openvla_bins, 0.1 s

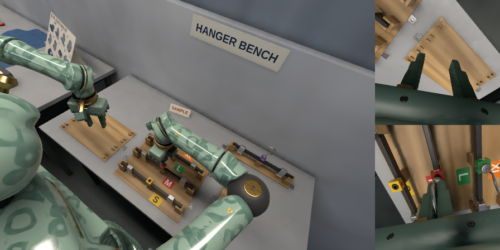R -96 138 682, -14 63 76, 54 -60 59, 3. L -348 -5 653, -14 64 76, -99 -12 -8, 40. Base. Camera 751, 14 -63 -76

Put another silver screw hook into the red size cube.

128 129 130 128 128 128 0 128 128 128 128 128 128 93 128 128 128
